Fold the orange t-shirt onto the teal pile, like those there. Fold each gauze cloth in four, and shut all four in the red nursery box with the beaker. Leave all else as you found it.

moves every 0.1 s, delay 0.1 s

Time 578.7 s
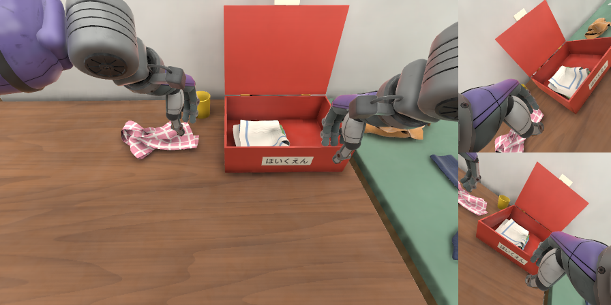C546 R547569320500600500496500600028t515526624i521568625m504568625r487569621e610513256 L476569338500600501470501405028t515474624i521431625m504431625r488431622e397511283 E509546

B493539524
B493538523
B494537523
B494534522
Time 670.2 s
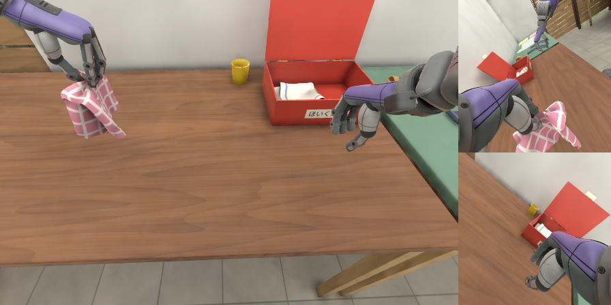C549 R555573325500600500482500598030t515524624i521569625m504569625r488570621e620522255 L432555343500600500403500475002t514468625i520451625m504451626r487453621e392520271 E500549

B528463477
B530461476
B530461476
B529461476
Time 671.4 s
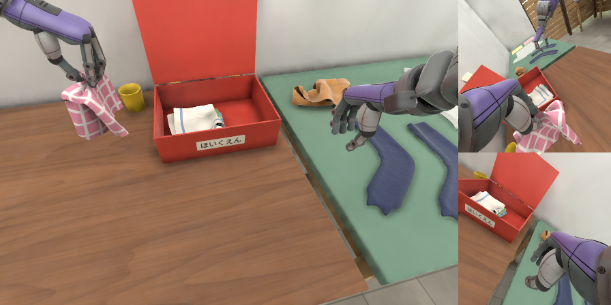C549 R555573325500600500482500598030t515524624i521569625m504569625r488570621e618522254 L432555343500600500403500475002t514468625i520451625m504451626r487453621e390520269 E500549

B510488492
B506493496
hold
hold
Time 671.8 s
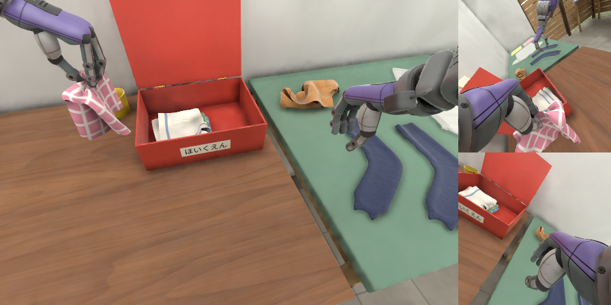C549 R555573325500600500482500598030t515524624i521569625m504569625r488570621e620522254 L432555343500600500403500475002t514468625i520451625m504451626r487453621e391520270 E500549

hold
hold
hold
hold
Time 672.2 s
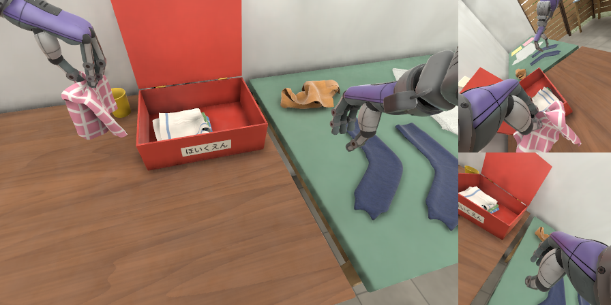C549 R555573325500600500482500598030t515524624i521569625m504569625r488570621e620522255 L432555343500600500403500475002t514468625i520451625m504451626r487453621e391520271 E500549

hold
E511496
E528490
E538487
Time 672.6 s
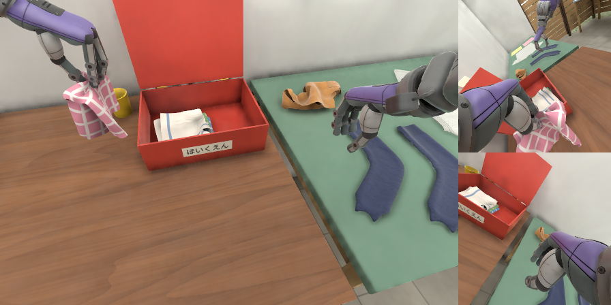C549 R557573324500600500483500599030t515524624i521569625m504569625r488570621e620522252 L434555344500600500403500476002t514468625i520451625m504451626r487453621e392521272 E501548

E533489
hold
hold
hold
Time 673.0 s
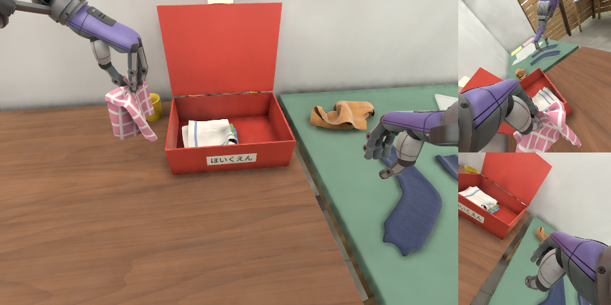C546 R569574316500600500496500600030t515524624i521569625m504569625r488570621e622523236 L449556351500600500401500489002t514468625i520451625m504451626r487453621e398521285 E508546

hold
hold
hold
hold
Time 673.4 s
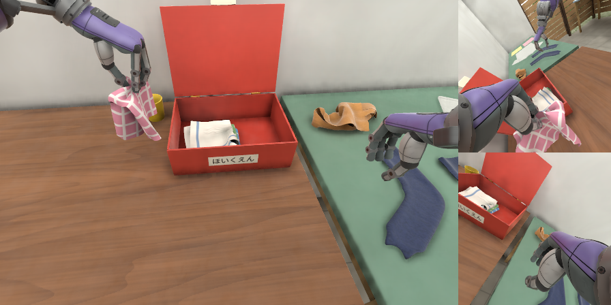C546 R569574315500600500496500600030t515524624i521569625m504569625r488570621e622523236 L450556351500600500401500489002t514468625i520451625m504451626r487453621e399521286 E509546

hold
hold
hold
hold
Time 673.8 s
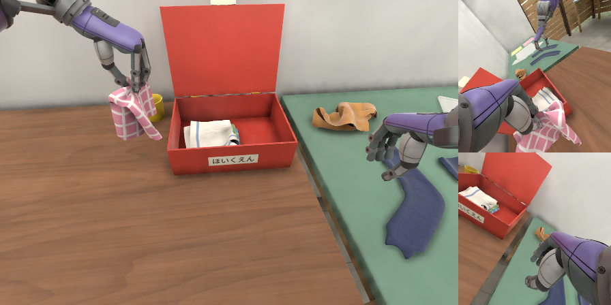C546 R569574315500600500496500600030t515524624i521569625m504569625r488570621e622523236 L450556351500600500401500489002t514468625i520451625m504451626r487453621e399521286 E509546

hold
hold
hold
hold
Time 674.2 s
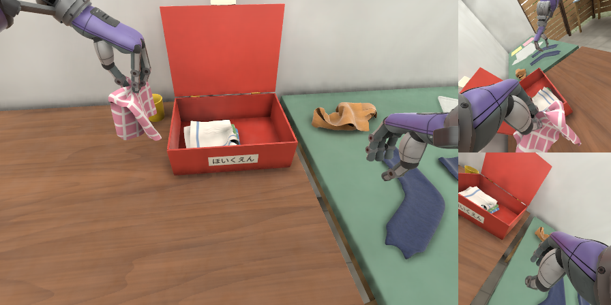C546 R569574315500600500496500600030t515524624i521569625m504569625r488570621e622523236 L450556351500600500401500489002t514468625i520451625m504451626r487453621e399521286 E509546

L498503501
L497507502
L496511504
L496514505
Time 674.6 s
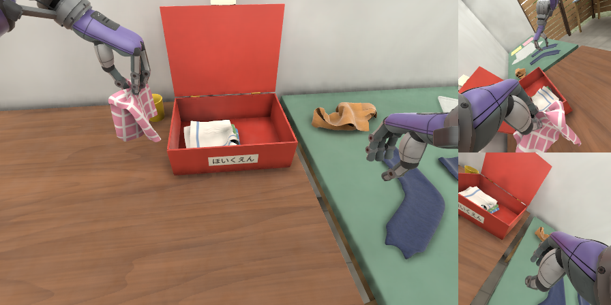C546 R569574315500600500496500600030t515524624i521569625m504569625r488570621e622523236 L449557352500600500401500489002t514468625i520451625m504451626r487453621e399522286 E509546

L497515505
L498515504
L500514504500500501500
L502514504
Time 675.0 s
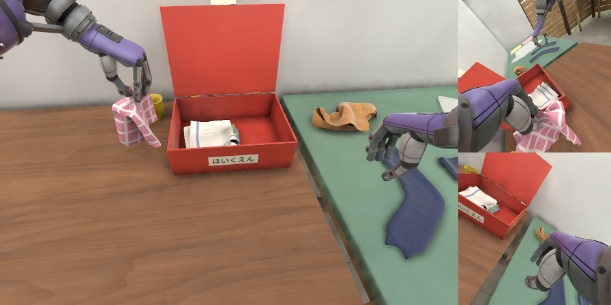C546 R569574315500600500496500600030t515524624i521569625m504569625r488570621e622523236 L448564354500600500401500489002t514468625i520451625m504451626r487453621e399525287 E509546

L505513504500500502500
L507513504500500503500
L508512503500500503500
L510510503500500503500
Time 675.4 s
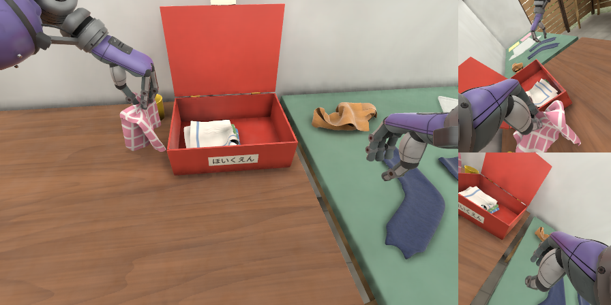C546 R569574315500600500496500600030t515524624i521569625m504569625r488570621e622523236 L450569356497600500401497489002t514468625i520451625m504451626r487453621e401526288 E509546

L510508502500500503500
L510506502500500503500
L511506502500500503500
L512505502500500503500e508496506
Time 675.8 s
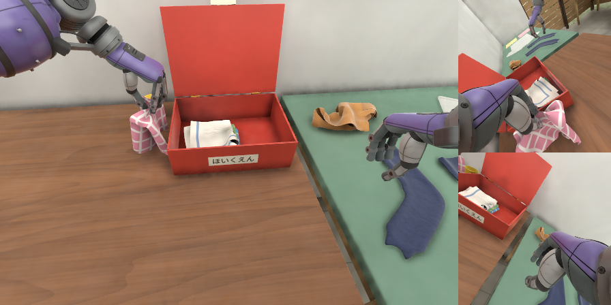C546 R569574315500600500496500600030t515524624i521569625m504569625r488570621e622523236 L454573357493600500401493489002t514468625i520451625m504451626r487453621e404527291 E509546

L513505501499500503500
L513504501500500503500
L514504501500500503500
L514504501500500503500
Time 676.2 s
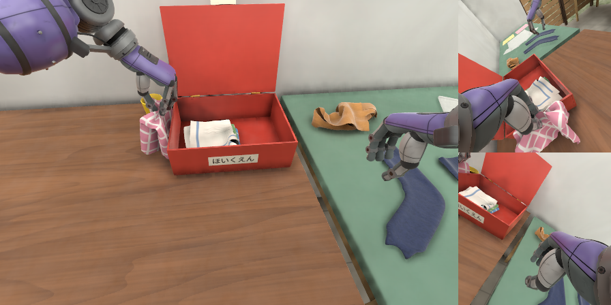C546 R569574315500600500496500600030t515524624i521569625m504569625r488570621e622523236 L458574357489599499401489490002t514468625i520451625m504451626r487453621e407526293 E509546

L513503502500500503500
L513502501499500503500
L513502501499500503500
L514502501500500503500
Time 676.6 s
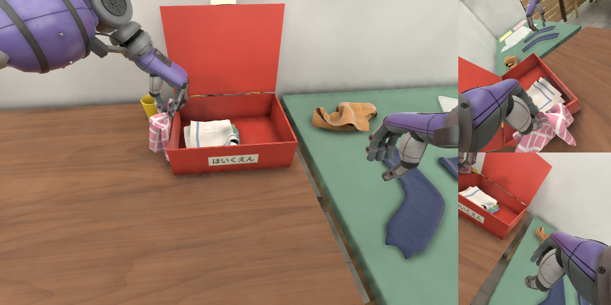C546 R569574315500600500496500600030t515524624i521569625m504569625r488570621e622523236 L464576358484599498402484490002t514468625i520451625m504451626r487453621e411526296 E509546

L513502502500500503500
L513501502500500503500
L513501502500500503500
L514501501500500503500
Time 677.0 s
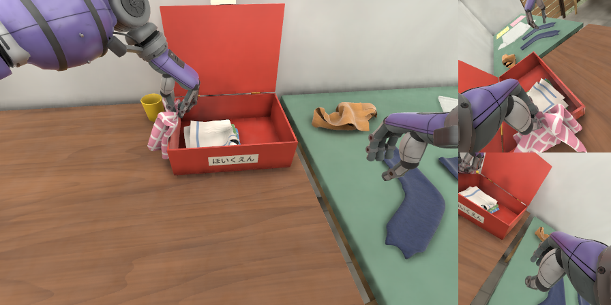C546 R569574315500600500496500600030t515524624i521569625m504569625r488570621e622523236 L470576358480598498403480490002t514468625i520451625m504451626r487453621e416525298 E509546

L514501501500500503500
L514501502500500503500e513496505
L514501502500500503500e514494505
L513502502500500503500
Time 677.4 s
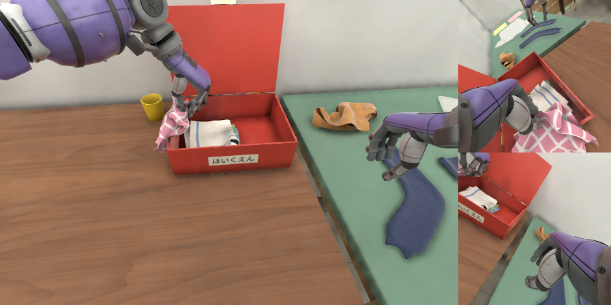C546 R569574315500600500496500600030t515524624i521569625m504569625r488570621e622523236 L475577359476597498404475490002t514468625i520451625m504451626r487453621e421524301 E509546

L513502501500500503500
L513504501499500503500
L514503501500500504500
L514503501500500504500
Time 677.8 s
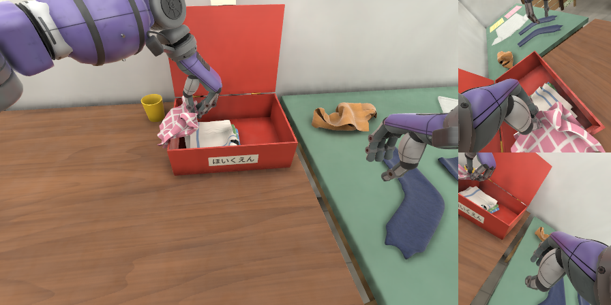C546 R569575315500600500496500600030t515524624i521569625m504569625r488570621e622523236 L481578360471596497405471490002t514468625i520451625m504451626r487453621e427524303 E509546

L514503501500500504500
L513503502499500504500
L513504502499500504500
L513504501500500503500
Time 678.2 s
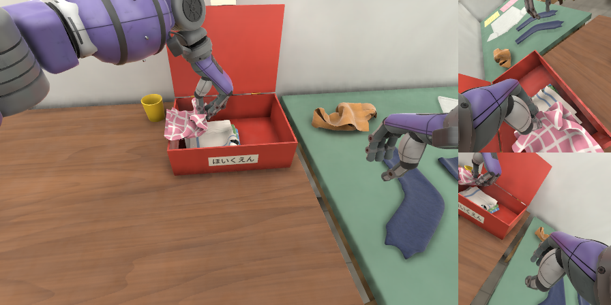C546 R569575315500600500496500600030t515524624i521569625m504569625r488570621e622523236 L486579361466594496407465490002t514468625i520451625m504451626r487453621e434524305 E509546

L511505501500500503500
L511505501500500503500
L510507502500500504500
L511507501500500503500
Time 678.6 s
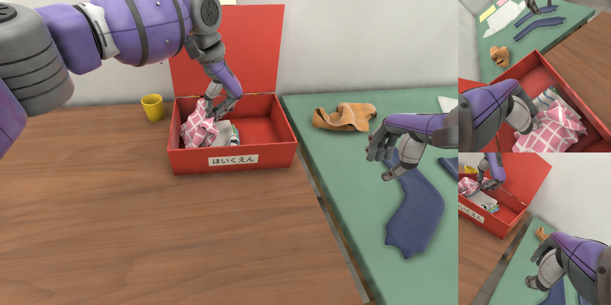C546 R569575315500600500496500600030t515524624i521569625m504569625r488570621e622523236 L490581361462592496408462490002t514468625i520451625m504451626r487453621e441524306 E509546

L510508501500500503500
L509508501500500503500
L508508501
L508508501500500502500
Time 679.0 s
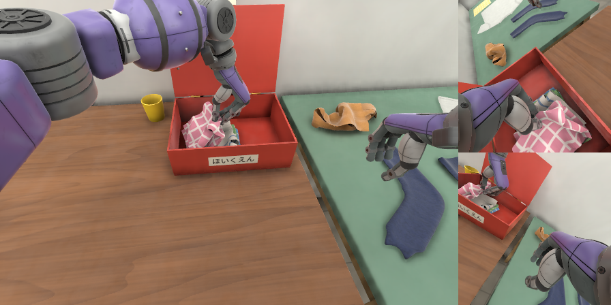C546 R569575315500600500496500600030t515524624i521569625m504569625r488570621e622523236 L494585362457590495410457490002t514468625i520451625m504451626r487453621e448526307 E509546

L507508501500500502500
L507508501500500502500
L506508501500500502500
L505508500500500502500
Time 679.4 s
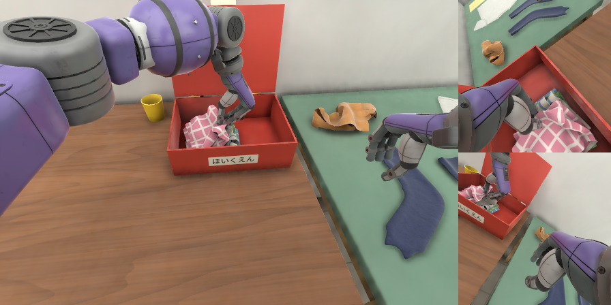C546 R569575315500600500496500600030t515524624i521569625m504569625r488570621e622523236 L497588362455589495411455490002t514468625i520451625m504451626r487453621e453528307 E509546

L503506500
L502504501500500501500
L501502501
L501501500
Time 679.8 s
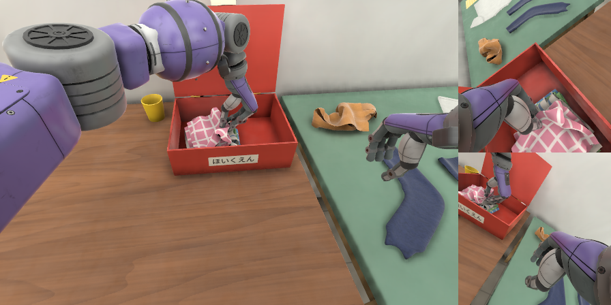C546 R569575315500600500496500600030t515524624i521569625m504569625r488570621e622523236 L499590362453588495412453490002t514468625i520451625m504451626r487453621e456529307 E509546

hold
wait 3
L499499499
hold
hold
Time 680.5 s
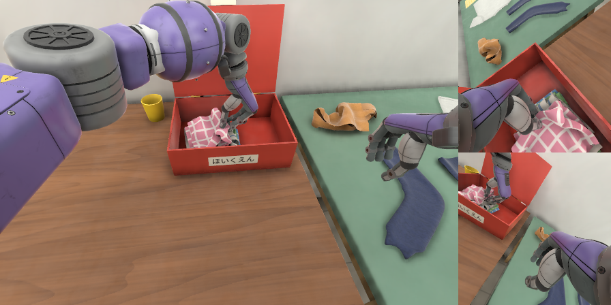C546 R569575315500600500496500600030t515524624i521569625m504569625r488570621e622523236 L498590362453588495412453490002t514468625i520451625m504451626r487453621e456529307 E509546

hold
Li500507497m500505497r500499500
Lt502490498i501500500m500498499r500493501
L501499500500500499500t501503500i501485502m499483501r499485501
Lt501512500i500477500m500481500r498475501
L501499501500500498500t500516500i499479500m500479499r500481500
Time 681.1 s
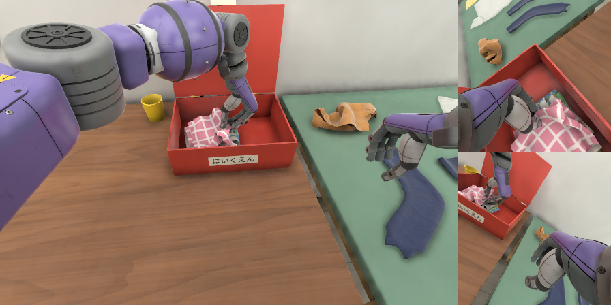C546 R569575315500600500496500600030t515524624i521569625m504569625r488570621e622523236 L499590362453588495412453490004t515466624i521447626m504446626r487447622e456529307 E509546

L501499501500500497500t500512500i500486499r502490499
L501499500500500497500t500505500r502494499
L502500500501500496500e493497501
L502500500501500495500
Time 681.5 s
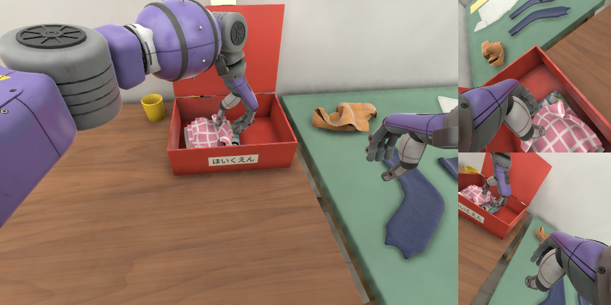C546 R569575315500600500496500600030t515524624i521569625m504569625r488570621e622523236 L499590362457590495410457490040t515481624i521426626m504426625r488427621e454529307 E509546

L501499500500500494500
L502500500500500493500
L502501500501500493500
L502501500501500493500
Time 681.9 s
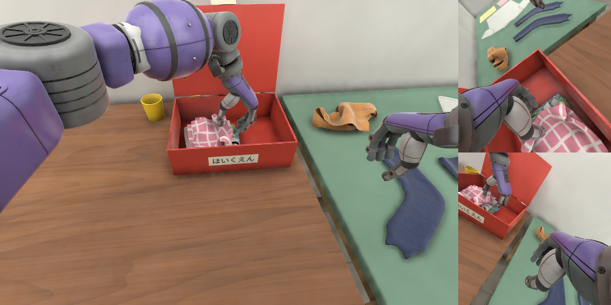C546 R569574315500600500496500600030t515524624i521569625m504569625r488570621e622523236 L500590362465594496407465490040t515481625i521426626m504425625r488425621e451529307 E509546

L504500500501500492500
L505501500500500492500
L506501500500500492500
L506501500501500492500
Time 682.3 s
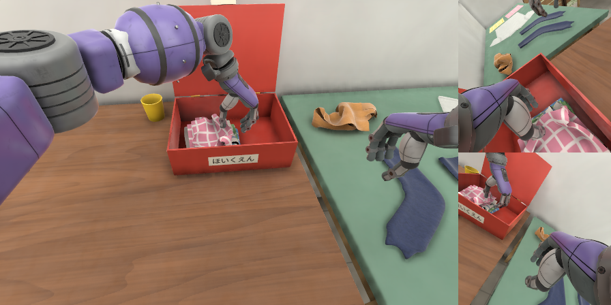C546 R569574315500600500496500600030t515524624i521569625m504569625r488570621e622523236 L502590362476597497404475490040t515481625i521426626m504425625r488425621e446530307 E509546

L507501500501500492500
L508501500501500492500
L508502500501500493500
L509501500501500493500
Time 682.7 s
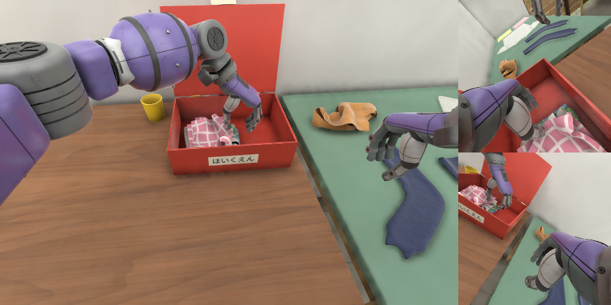C546 R569574315500600500496500600030t515524624i521569625m504569625r488570621e622523236 L506590362487599499401487489040t515481625i521426626m504425625r488425621e443533306 E509546

L509501499500500494500
L509501500500500495500
L510501500500500495500
L510501500501500495500
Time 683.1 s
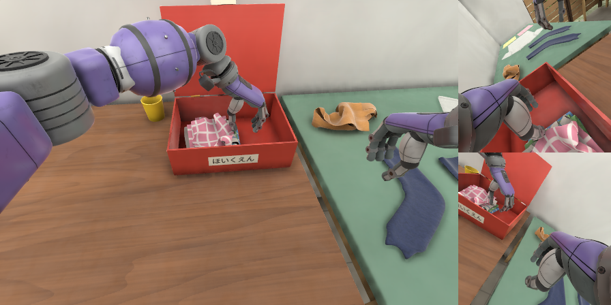C546 R569574315500600500496500600030t515524624i521569625m504569625r488570621e622523236 L510591362495600499401495489040t515481625i521426626m504425625r488425621e442536306 E509546

L509501500501500496500
L506501500
L505500500500500499500
L503496500
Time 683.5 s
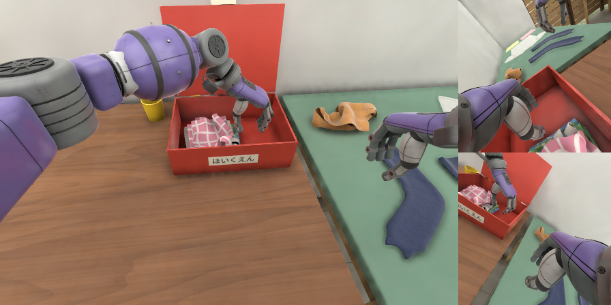C546 R569574315500600500496500600030t515524624i521569625m504569625r488570621e622523236 L513591362499600500401499489040t515481625i521426626m504425625r488425621e443537306 E509546

L502492500
L502489500e501491501
L502487500
L501486500
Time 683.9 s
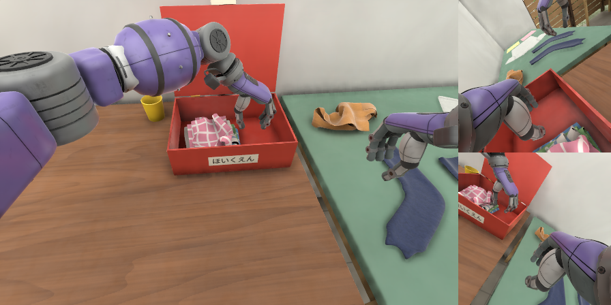C546 R569574315500600500496500600030t515524624i521569625m504569625r488570621e622523236 L515588362500600500401500489040t515481625i521426626m504425625r488425621e444536306 E509546

L500485500
L499486500
L498486500
L496486500
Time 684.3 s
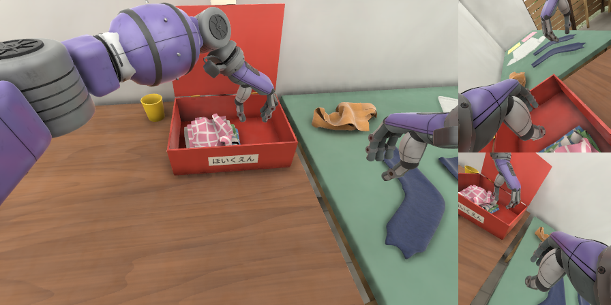C546 R569574315500600500496500600030t515524624i521569625m504569625r488570621e622523236 L515582362500600500401500489040t515481625i521426626m504425625r488425621e443532307 E509546

L495485500
L494484499
L494484499
L494487499
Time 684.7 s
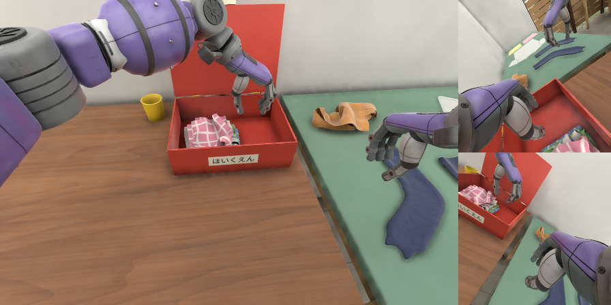C546 R569574315500600500496500600030t515524624i521569625m504569625r488570621e622523236 L512576362500600500401500489040t515481625i521426626m504425625r488425621e441530306 E509546

L495491499
hold
hold
hold
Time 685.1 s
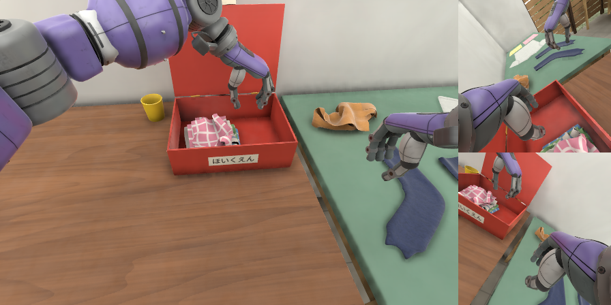C546 R569574315500600500496500600030t515524624i521569625m504569625r488570621e622523236 L511572362500600500401500489040t515481625i521426626m504425625r488425621e440528306 E509546

L498500500500498500500t500502500i500498500m500498500r500498500
L495499500500494501500t500507500i500492500m500493500r500492500e491494498
L492498500500490502500t500513500i500487500m500487500r500487500e487489497
L490497499500487502500t500514500i500487500m500487500r500486500e483491496
L489498499501486502500m500491500r500491500e481492495
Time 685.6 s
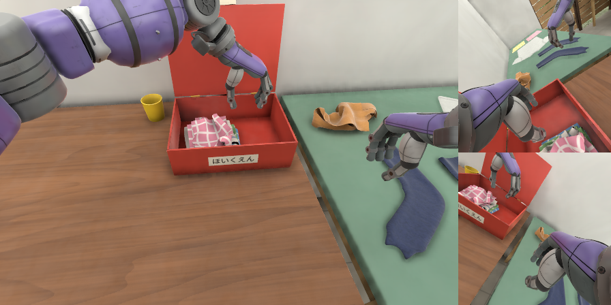C546 R569574315500600500496500600030t515524624i521569625m504569625r488570621e622523236 L509572362498600500402498481053t515487625i521418626m504419625r488418622e437526305 E509546

L489498499501486502500
L490498499501485502500
L490499499500485503500
L490499499500486503500
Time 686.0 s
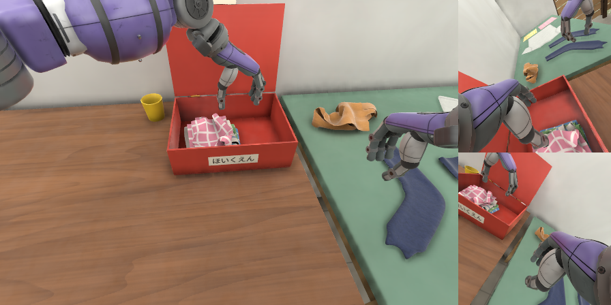C546 R569574315500600500496500600030t515524624i521569625m504569625r488570621e622523236 L504571361495600501408496462071t515497625i521410626m504410625r488409622e430522304 E509546

L490499499501486503500
L490499499501486502500
L490499499501485502500
L491500500501485503500e496487496
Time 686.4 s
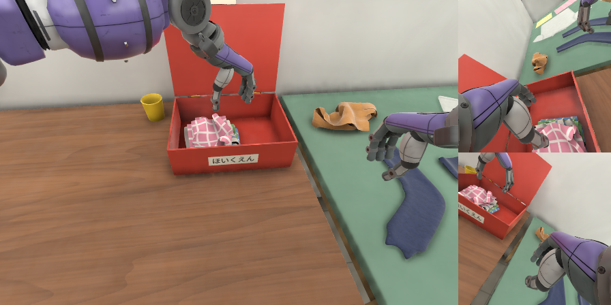C546 R569574315500600500496500600030t515524624i521569625m504569625r488570621e622523236 L500571361491600500418493443072t515497625i521410626m504410625r488409622e426518302 E509546

L492500500501486503500
L492499499501486503500
L491500499500486502500
L491501499501485502500
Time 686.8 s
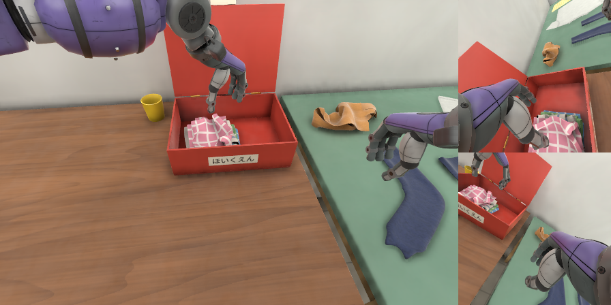C546 R569574315500600500496500600030t515524624i521569625m504569625r488570621e622523236 L496571361488599499432491427072t515497625i521410626m504410625r488409622e425514301 E509546

L491501500501485503500
L491502499502484504500
L491504499502483504500e504491499
L491506499503482504500e506492500
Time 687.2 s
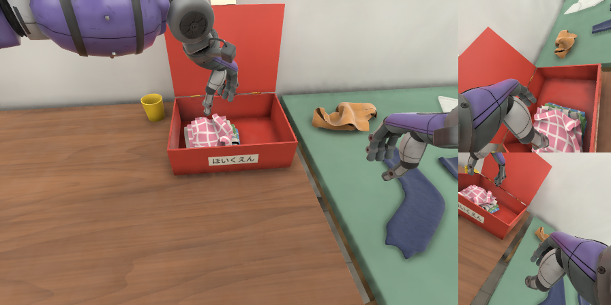C546 R569574315500600500496500600030t515524624i521569625m504569625r488570621e622523236 L493571360485599498447490416072t515497625i521410626m504410625r488409622e425511300 E509546

L492507499503481504500e508494501
L492508499504482504500e509496502
L492508500504482504500
L492509499504483504500
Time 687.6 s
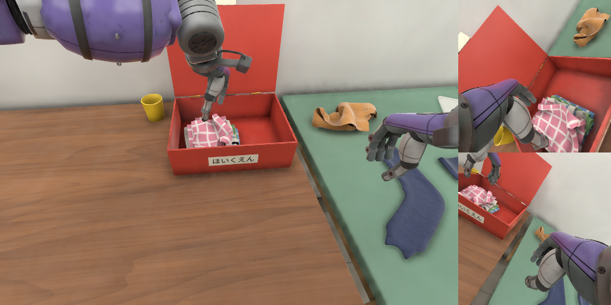C546 R569574315500600500496500600030t515524624i521569625m504569625r488570621e622523236 L489574360480598497472491404072t515497625i521410626m504410625r488409622e428509300 E509546

L492510499503484504500
L494510499503486503500
L495510500503488503500
L496510500502490503500
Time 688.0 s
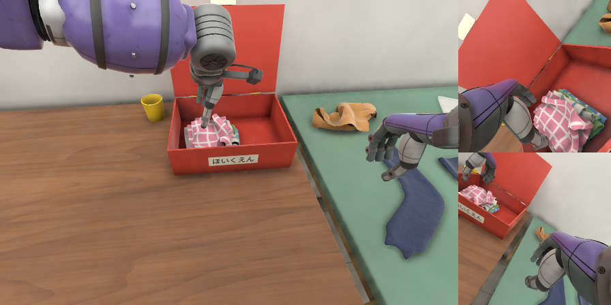C546 R569575315500600500496500600030t515524624i521569625m504569625r488570621e622523236 L485578359475597497498496400072t515497625i521410626m504410625r488409622e432510302 E509546

L497510500501493502500
L498510500501496501500
L499509500
L500509499
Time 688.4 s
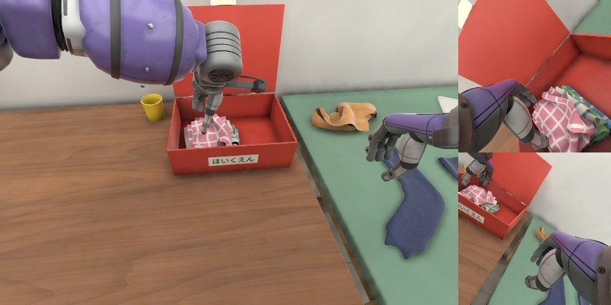C546 R569575315500600500496500600030t515524624i521569625m504569625r488570621e622523236 L484582359473596496509499400072t515497625i521410626m504410625r488409622e435512303 E509546

L500509499e503501501
L500509500
L501509501
L501510500
